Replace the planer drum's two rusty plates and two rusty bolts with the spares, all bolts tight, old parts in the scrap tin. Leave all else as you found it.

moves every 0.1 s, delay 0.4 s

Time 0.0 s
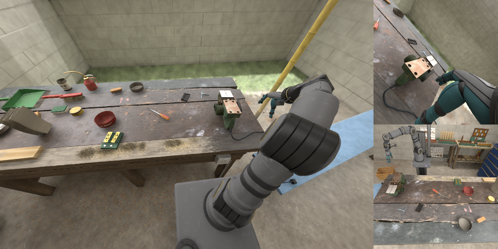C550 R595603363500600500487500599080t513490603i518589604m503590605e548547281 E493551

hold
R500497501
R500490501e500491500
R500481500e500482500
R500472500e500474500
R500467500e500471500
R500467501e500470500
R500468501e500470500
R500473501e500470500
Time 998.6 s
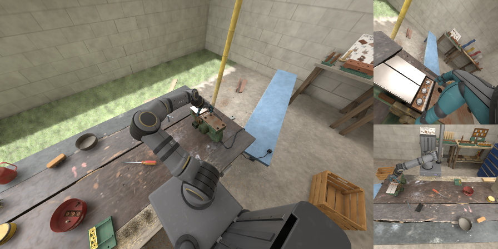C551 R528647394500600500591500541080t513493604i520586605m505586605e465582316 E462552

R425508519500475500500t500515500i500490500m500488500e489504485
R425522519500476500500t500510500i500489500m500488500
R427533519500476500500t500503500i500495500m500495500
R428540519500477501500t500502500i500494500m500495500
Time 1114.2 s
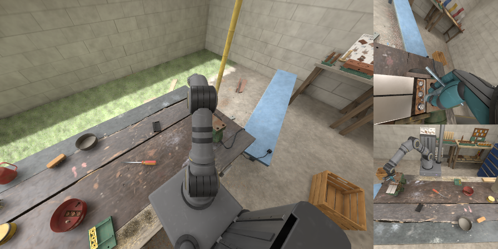C551 R530643396484598490598515489003t513531604i520547606m506547605e512564327 E462552

hold
hold
hold
hold
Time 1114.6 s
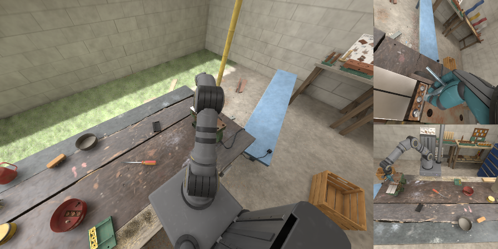C551 R533643398476596482596525508003t513532604i521546605m506547605e517564327 E462552

hold
hold
R499500500t502510497m499495498
hold
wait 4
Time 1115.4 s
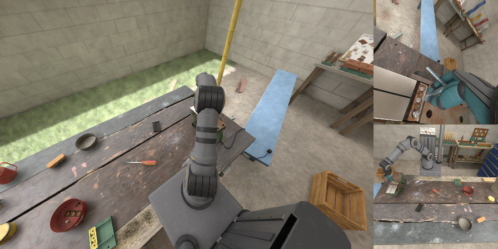C551 R534643398476595482596526509002t513532604i521546605m505547605e517564327 E462552

R498501500499502498500
R496502501498505496500
R495504502497508494500e497511510
R495506503497509493500
R496508502497508494500
R496510501i497492497
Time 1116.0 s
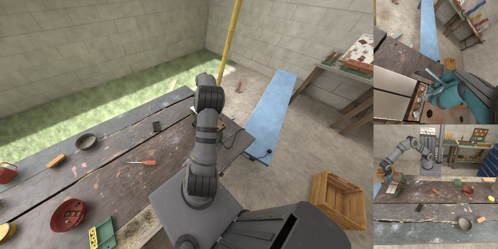C551 R533643398476595482596526509001t513532604i521547605m505546605e517564327 E462552

R498510501
R499508500
R499505500
R497502499
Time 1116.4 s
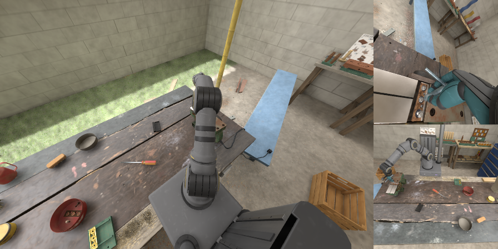C551 R532645398481596481598520500001t513532604i521547605m505546605e516567330 E462552

R496501498
R495500497501500499500
R495500496504500494500
R493499496508500487500
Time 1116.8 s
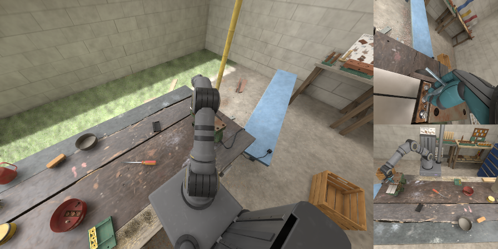C551 R532647398482596480598518498002t513532604i520547605m505546605e515569332 E462552

R492499495512500482500
R492500495514500479500
R492500495514500480500
R494500497512499482500
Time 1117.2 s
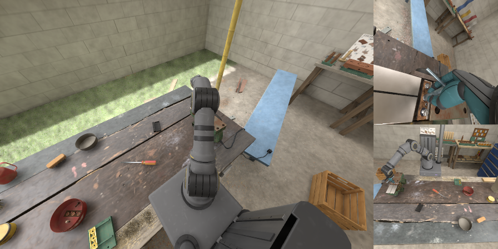C551 R531648398483597481599517498002t513532604i520547605m505546605e514568331 E462552

hold
R499500500503500495500
hold
hold
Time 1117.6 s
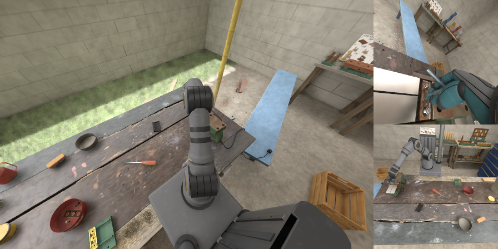C551 R529648397502600494600498499002t513532604i520547605m505546605e508565328 E462552

hold
R500500500t502507498i498494498m500498499
Rt501502499i499498499m500499499
Rt500499500i500501500m500501500
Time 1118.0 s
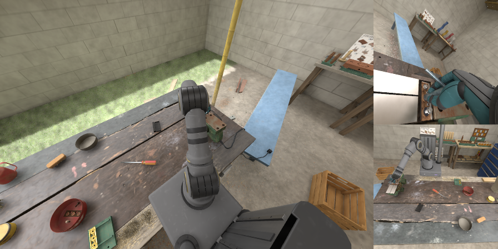C551 R529648397511599500599489499002t513532604i520547605m505546605e505564327 E462552

Rt500499500i500501500m500501500
Rt500498500i500502500m500502500
Rt500497500i500502500m500503500
Rt500494500i500506499m500507500
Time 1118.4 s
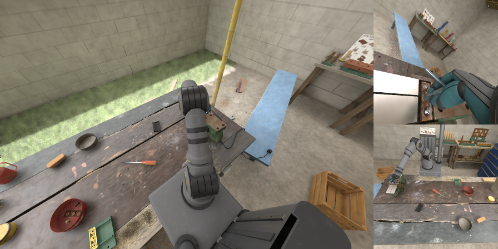C551 R529648397511599500599489498002t513532604i520547606m505546605e505564327 E462552

Rt500491500i500511499m500512500
Ri500509499m500509500
Ri500505500
Rt500497500
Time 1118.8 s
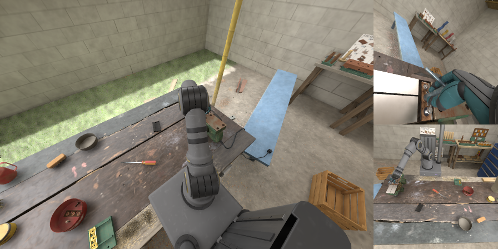C551 R529648396511599500599489498007t513529604i520550606m505548605e505564327 E462552

Rm501500501
R500498500500500501500t500497500i500502500m501503500
R501488499500500503500t500491500i500508500m501508500
R502478498500500507500t500487500i500513500m500513500
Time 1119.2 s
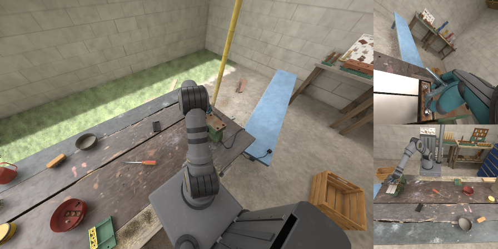C551 R529648396511599500599489498025t513521604i520559605m505559605e505564327 E462552

R503470498500500509500
R503469498500500509500
R502477498
R501486499
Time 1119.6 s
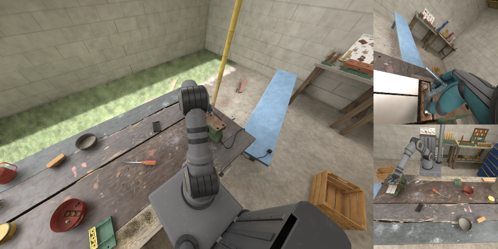C551 R529648396510599500599490498031t512518604i520561605m506561605e505564327 E462552

hold
hold
hold
hold
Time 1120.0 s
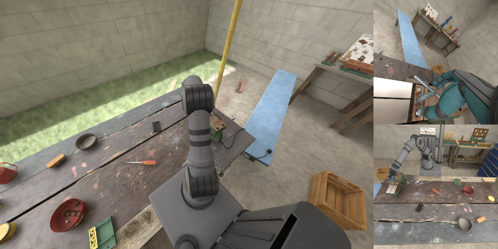C551 R529639396502600500600498499052t512507604i520572605m505572605e508559323 E462552

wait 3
R501500501500477501500
R503500502499453501500
R503500501499433500500
R502500500500425500500
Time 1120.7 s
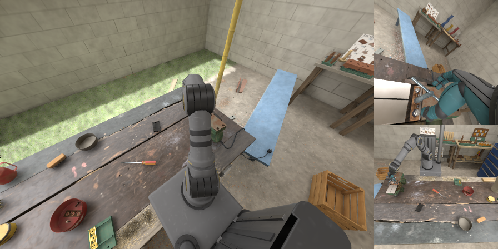C551 R530638396501600500600499498052t512507604i520572605m505572605e508559322 E462552

R501500500500427500500
R500500500500433500500
R500499501501439500500
R501499502501443500500
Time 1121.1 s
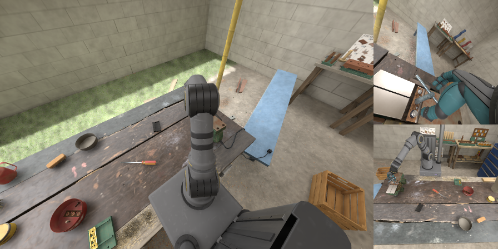C551 R530638396500600499595501532052t512507604i520572605m505572605e510554316 E462552

R502499503502447500500e549504489
R503499503502447500500
R502498504501441501500
R501494505502432502500
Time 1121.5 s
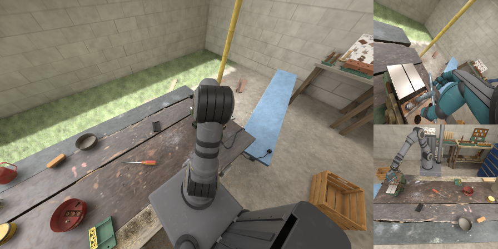C551 R530638396500600498549502587052t512507604i520572605m505572605e516550306 E462552

R500492505502425503500
R501491505503421504500
R501493504502420503500
R501497502501423503500
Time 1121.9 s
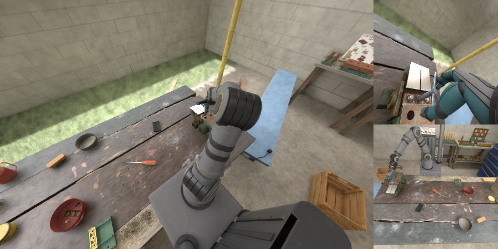C551 R530640396502600497495503600052t512507604i520572605m505572605e532552305 E462552

R501500501500443502500
R500501499500469502500
R501499499500509501500
R500497499500543501500
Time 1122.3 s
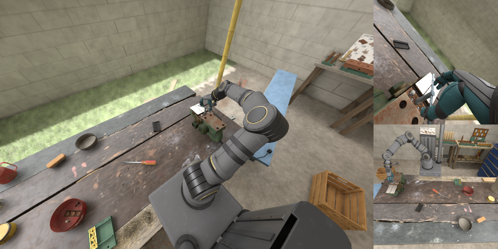C551 R530638398502600499425502566052t512507604i520572605m505572605e556569308 E462552

R501494498500568500500
R501492497500579500500
R501492497500580500500
R502493497501578500500
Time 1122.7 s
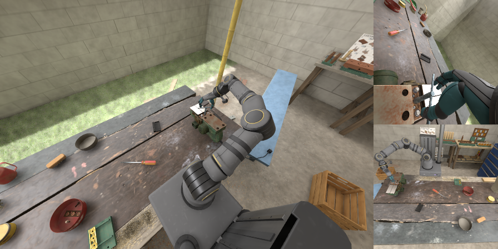C551 R530638398500600500404500528052t512507604i520572605m505572605e559579316 E462552

R502492497501572500500
R501489498502566500500
R500485499503562500500
R499486500503562499500
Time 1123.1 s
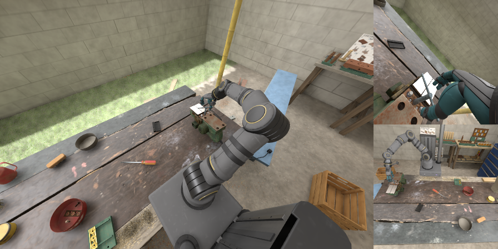C551 R530636397501600498447502585052t512507604i520572605m505572605e549561305 E462552

R499489501503565498500
R500493501502570497500e478506521
R500495502502576497500
R500496502502581496500
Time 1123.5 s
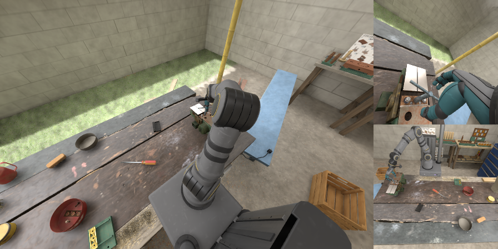C551 R531635396500600497515503599052t512507604i520572605m505572605e525549303 E462552

R499497501501585497500
R497499500500586497500
R496500500499587498500
R495502499498579498500e496554556
